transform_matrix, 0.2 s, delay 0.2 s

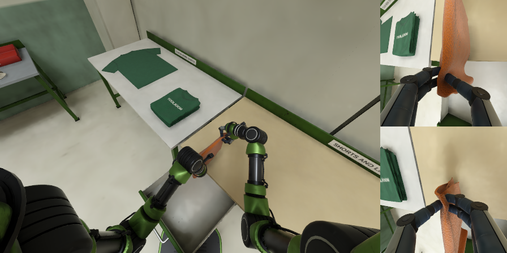R 594 -146 1006, 29 24 -93, -65 -66 -37, 4, tips 0 -10 142, 12 10 145, -12 13 145. L 439 3 1006, 62 9 -78, -59 -60 -54, 4, tips 0 10 143, 12 -11 147, -12 -11 146. Base. Head 4 53. Camera 107 5 1727, 60 5 -80, 8 -100 0
right matrix: 0.701 -0.653 0.286 0.594 -0.712 -0.660 0.240 -0.146 0.032 -0.372 -0.928 1.006; gripper: 0.004; thumb: 0.000 -0.010 0.142; index: 0.012 0.010 0.145; middle: -0.012 0.013 0.145
left matrix: 0.521 -0.587 0.620 0.439 -0.792 -0.603 0.094 0.003 0.319 -0.540 -0.779 1.006; gripper: 0.004; thumb: 0.000 0.010 0.143; index: 0.012 -0.011 0.147; middle: -0.012 -0.011 0.146
base: 0.000 0.000 0.000
head: 0.077 0.921

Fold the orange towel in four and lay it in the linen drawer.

right matrix: 0.702 -0.652 0.287 0.594 -0.712 -0.660 0.241 -0.146 0.032 -0.374 -0.927 1.007; gripper: 0.000; thumb: 0.000 0.009 0.133; index: 0.012 -0.007 0.137; middle: -0.012 -0.004 0.138
left matrix: 0.519 -0.588 0.620 0.439 -0.793 -0.602 0.093 0.003 0.319 -0.540 -0.779 1.006; gripper: 0.000; thumb: 0.000 -0.012 0.132; index: 0.012 0.009 0.137; middle: -0.012 0.008 0.137
